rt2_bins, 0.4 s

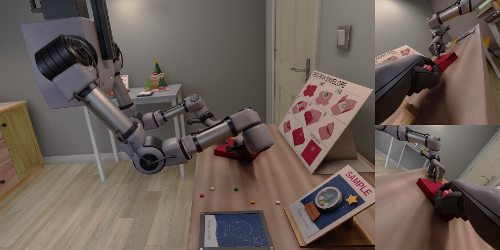R 524 -86 10, -5 34 -94, 11 94 33, 0, tips 33 78 95, 26 110 121, 5 40 64, -11 38 59, -27 37 54. L 489 104 -5, 19 -46 -87, -38 78 -50, 0, tips 32 -78 94, 27 -112 121, 5 -40 64, -11 -38 59, -27 -36 54. Base. Camera 315 -911 456, 3 94 -33, 99 -7 -10

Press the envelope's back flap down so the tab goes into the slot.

0 128 128 128 128 128 128 255 128 128 128 128 128 128 128 128 128 128 128 128 128 128 128 126 130 127 128 128 128 255 128 128 128 128 128 128 128 128 128 128 128 128 128 128 128 128 128 128
